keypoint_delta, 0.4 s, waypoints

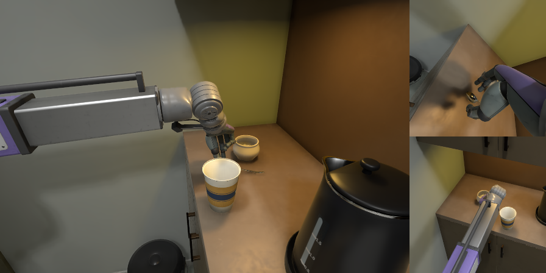R 37 369 561, 20 97 -13, 13 10 99, 45, tips 15 16 122, 23 82 123, 6 70 123, -8 31 79, -18 32 71. Camera 422, -1 46 89, 100 2 0

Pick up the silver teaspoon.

R509502495518503526483500504t500505500i500495500m500492500r500500500l500500500
